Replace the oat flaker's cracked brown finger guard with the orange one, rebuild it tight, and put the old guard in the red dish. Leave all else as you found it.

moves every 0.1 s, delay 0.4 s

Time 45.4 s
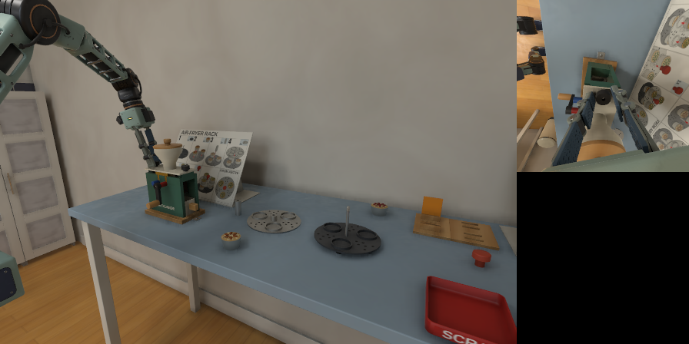C515 R402552487525597493524500597034e378461407

R502501500499534500500
R501501500500508500484
R499501499501478500500
R498500499501453499500e495483486
R498500499500443499500
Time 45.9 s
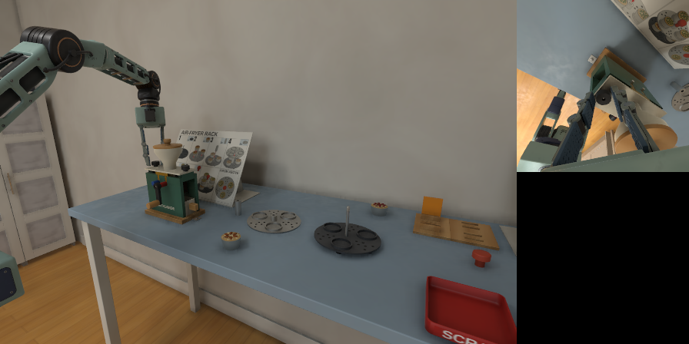C515 R403552488506597475597500523033e380474420

R498500498500441500500
R499500498500442500500
R499500497500441500500
R500500497500442501500e506480466
R500500497499446501504
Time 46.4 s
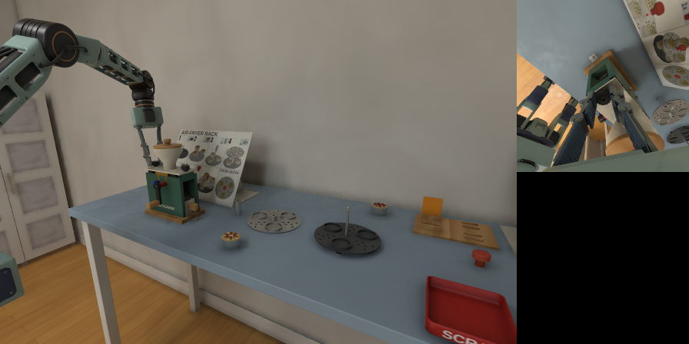C515 R403552488517597481575500566026e379469415

R500500498499467500500
R500500500499492500510
R500500501499523500508
R500500503499547501500
R500500504499557500500e499520534
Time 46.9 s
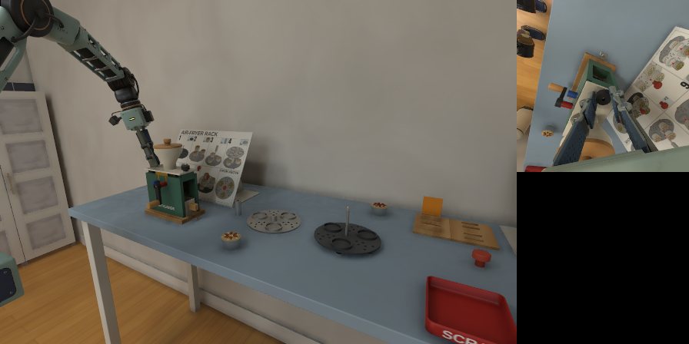C515 R402552486525597507476499597026e380457398

R501500503499558500500e501523533
R502501502500559500500
R502501502500558500500
R502500501499559500500
R503500501499554500494
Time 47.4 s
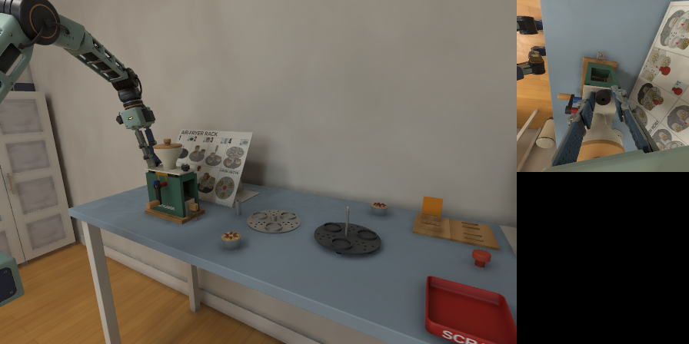C515 R402552487525597494523500597034e379461406

R502501501500534499500e508512508
R500500500500508499484
R499500499500477500500
R498500499500453500500
R498500498501443500500
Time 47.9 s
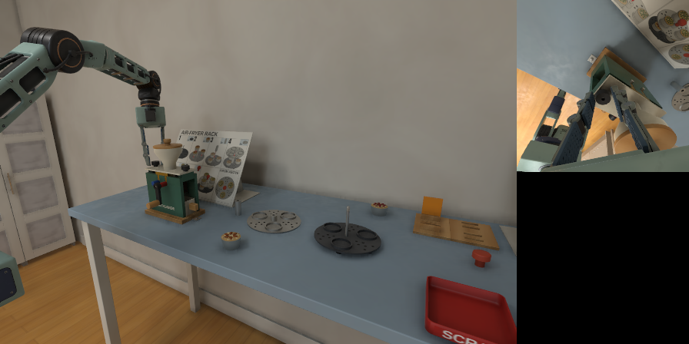C515 R403552488505597475597501523033e380474420

R498500498501442500500
R499500497500442500490e500476471
R499500497500441500500
R500499497500442500500
R501499497500445500505
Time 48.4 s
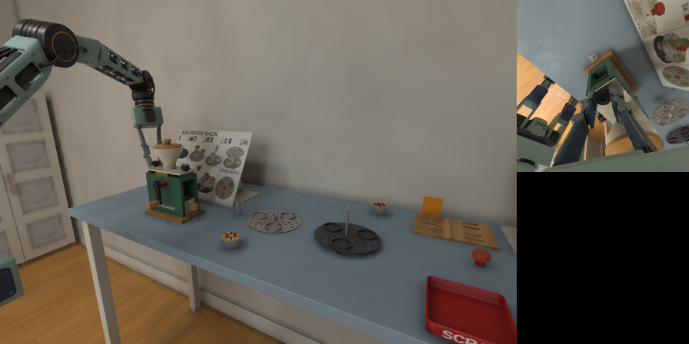C515 R403552488517597481575500566025e379469415

R501499498500466500500
R501499499500492500510
R500499501499523500509e500507513
R499500503499547500500
R500502505499558500500
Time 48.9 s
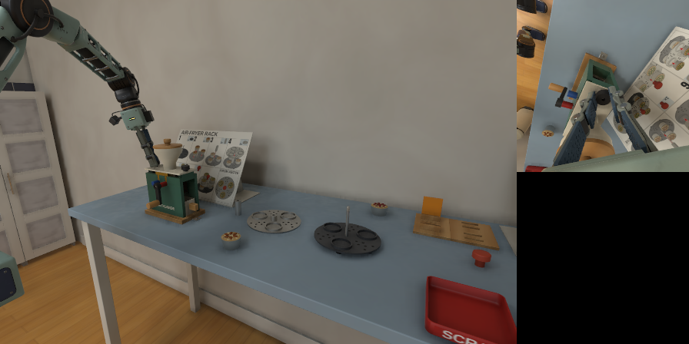C515 R402552486525597507476500597025e379457398

R501501503499559500500
R502500502500559500500
R502500502500558500500e506524526
R502500501500557500500
R503501501499554500494
